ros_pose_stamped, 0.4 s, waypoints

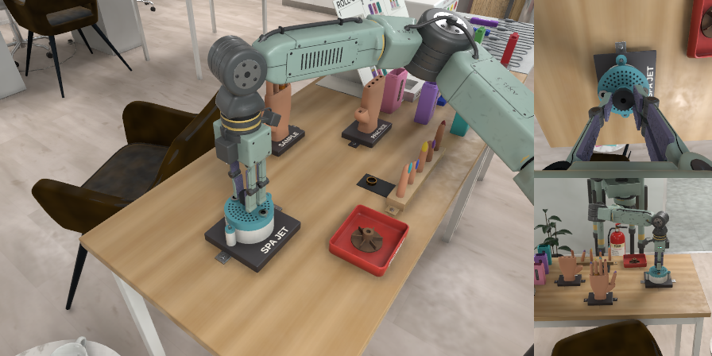R 737 58 107, 0 0 -100, -96 28 0, 31. Base. Camera 462 513 579, 35 -69 -64, -90 -44 -3
pose: {position: {x: 0.7372, y: 0.0576, z: 0.1066}, orientation: {x: -0.599, y: 0.801, z: -0.001, w: 0.001}}
gripper: {position: 0.0313}
base: {forward: 0.0000, left: 0.0000, turn_left: 0.000}

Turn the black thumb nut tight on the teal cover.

pose: {position: {x: 0.7356, y: 0.0565, z: 0.1069}, orientation: {x: -0.188, y: 0.982, z: -0.001, w: 0.000}}
gripper: {position: 0.0000}
base: {forward: -0.0007, left: -0.0002, turn_left: 0.000}
